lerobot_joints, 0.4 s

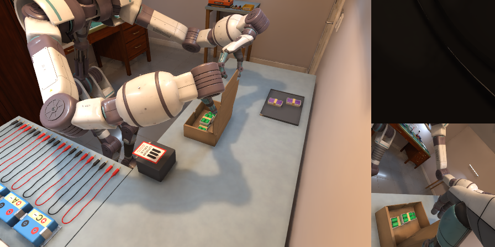R joints 85 36 -49 79 113 -89 -94, 761 -115 1081, 19 38 -91, -60 78 20, 66, tips 21 15 153, 29 101 155, 6 101 155. L joints 75 28 -29 81 100 -100 -89, 756 127 1082, 20 -38 -91, 58 79 -20, 66, tips 21 -14 153, 30 -101 154, 6 -101 154. Torso joints 493. Base. Camera 1005 -774 1582, -36 66 -66, 88 47 -1
{"right_j1.pos": 85.1, "right_j2.pos": 35.8, "right_j3.pos": -49.4, "right_j4.pos": 78.9, "right_j5.pos": 113.4, "right_j6.pos": -89.0, "right_j7.pos": -93.9, "right_grip.pos": 55, "right_thumb_x.pos": 21.4, "right_thumb_y.pos": 15.2, "right_thumb_z.pos": 153.2, "right_index_x.pos": 29.4, "right_index_y.pos": 101.3, "right_index_z.pos": 154.8, "right_middle_x.pos": 5.6, "right_middle_y.pos": 101.4, "right_middle_z.pos": 154.7, "left_j1.pos": 75.4, "left_j2.pos": 28.4, "left_j3.pos": -29.2, "left_j4.pos": 80.5, "left_j5.pos": 100.0, "left_j6.pos": -100.1, "left_j7.pos": -89.2, "left_grip.pos": 56, "left_thumb_x.pos": 21.4, "left_thumb_y.pos": -14.4, "left_thumb_z.pos": 153.2, "left_index_x.pos": 30.3, "left_index_y.pos": -101.0, "left_index_z.pos": 154.5, "left_middle_x.pos": 5.6, "left_middle_y.pos": -101.2, "left_middle_z.pos": 154.2, "t1.pos": 493.5, "forward.pos": 0.0, "left.pos": 0.0, "turn_left.pos": 0.0}

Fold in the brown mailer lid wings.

{"right_j1.pos": 83.4, "right_j2.pos": 34.4, "right_j3.pos": -49.6, "right_j4.pos": 75.6, "right_j5.pos": 111.6, "right_j6.pos": -87.3, "right_j7.pos": -96.0, "right_grip.pos": 56, "right_thumb_x.pos": 21.5, "right_thumb_y.pos": 14.9, "right_thumb_z.pos": 153.2, "right_index_x.pos": 29.4, "right_index_y.pos": 101.5, "right_index_z.pos": 154.8, "right_middle_x.pos": 5.6, "right_middle_y.pos": 101.6, "right_middle_z.pos": 154.8, "left_j1.pos": 74.1, "left_j2.pos": 27.5, "left_j3.pos": -29.4, "left_j4.pos": 77.5, "left_j5.pos": 97.9, "left_j6.pos": -97.9, "left_j7.pos": -92.0, "left_grip.pos": 56, "left_thumb_x.pos": 21.3, "left_thumb_y.pos": -13.8, "left_thumb_z.pos": 153.2, "left_index_x.pos": 30.3, "left_index_y.pos": -100.6, "left_index_z.pos": 154.5, "left_middle_x.pos": 5.6, "left_middle_y.pos": -101.3, "left_middle_z.pos": 154.2, "t1.pos": 493.3, "forward.pos": 0.2, "left.pos": 0.0, "turn_left.pos": 0.0}
